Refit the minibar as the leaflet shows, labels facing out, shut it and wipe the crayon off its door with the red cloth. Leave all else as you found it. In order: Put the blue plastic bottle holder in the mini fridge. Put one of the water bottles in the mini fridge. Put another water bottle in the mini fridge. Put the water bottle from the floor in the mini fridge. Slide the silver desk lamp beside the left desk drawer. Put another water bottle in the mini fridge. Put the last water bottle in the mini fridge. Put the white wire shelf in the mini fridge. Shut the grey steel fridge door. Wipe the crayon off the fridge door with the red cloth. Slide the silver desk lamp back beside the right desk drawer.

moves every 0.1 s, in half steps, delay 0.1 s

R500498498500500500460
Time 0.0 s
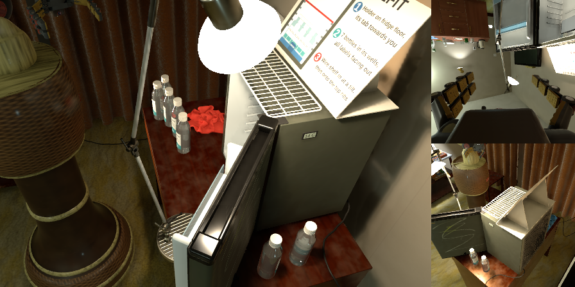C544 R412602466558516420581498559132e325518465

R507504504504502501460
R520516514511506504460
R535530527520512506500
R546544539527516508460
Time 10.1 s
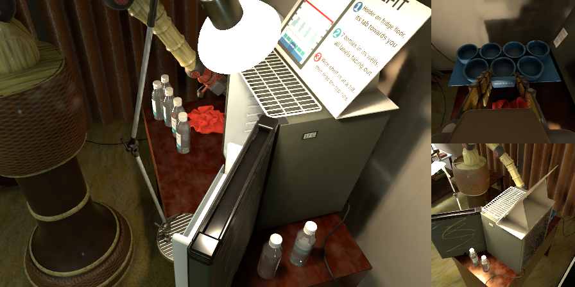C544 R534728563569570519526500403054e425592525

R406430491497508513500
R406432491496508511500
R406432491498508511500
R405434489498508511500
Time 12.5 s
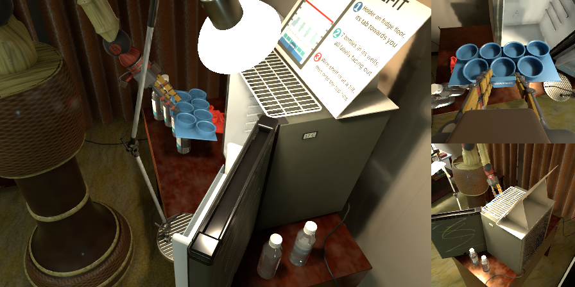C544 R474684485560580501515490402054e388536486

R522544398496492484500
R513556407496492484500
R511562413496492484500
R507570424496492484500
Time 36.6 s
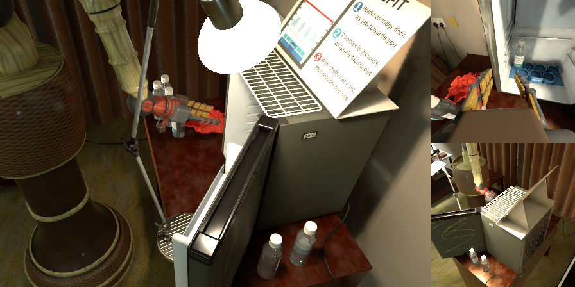C544 R501691485575550542549499413056e414557467

R478498509
hold
hold
hold
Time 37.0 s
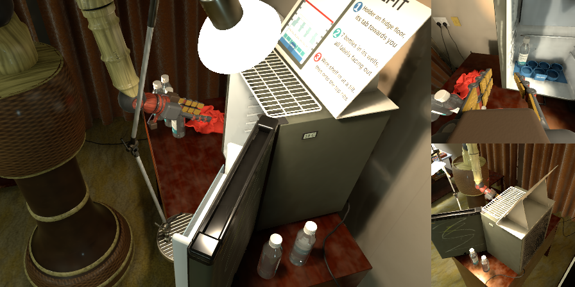C544 R497691486575550543550500413056e413557468

hold
B499500500
B490500500
B475501500
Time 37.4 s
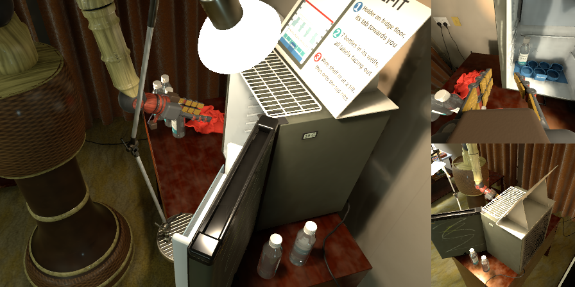C544 R496691486575551543550500413056e412556467

B461502500
B456502499
B461501499
B475501500
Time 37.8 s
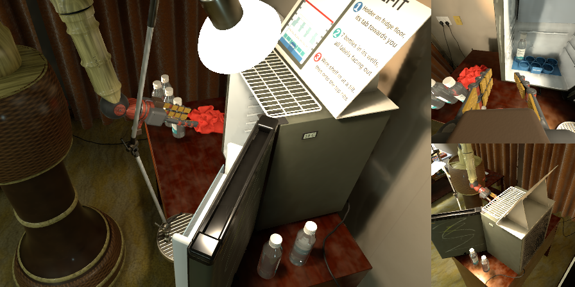C544 R481690475575550543550500413056e398556457

hold
hold
hold
hold
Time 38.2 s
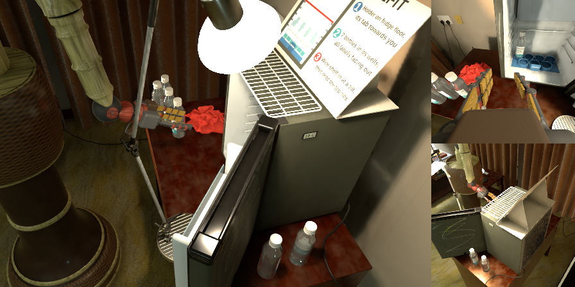C544 R482692476575551543550500413056e397557457

hold
hold
hold
hold
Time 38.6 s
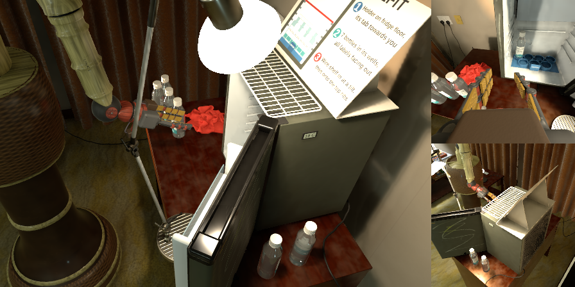C544 R480690475575550543550500413056e396556457

hold
hold
R482498521
R467500543
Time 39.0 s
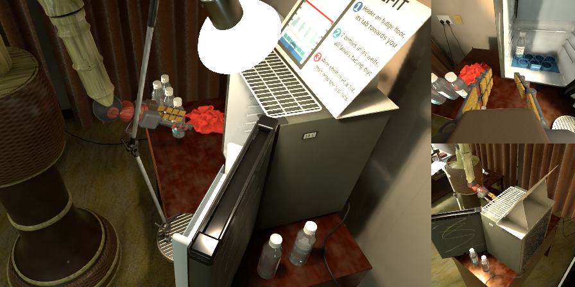C544 R480691477575550543550500413056e396556457

R449502571
R440504588500502500500
R436506595
R436506597
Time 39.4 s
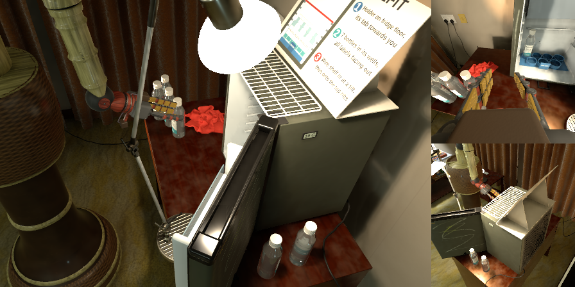C544 R469692493575551542549500413056e394555468

R436506595
R434506595
R434506595500500500500
R436504597
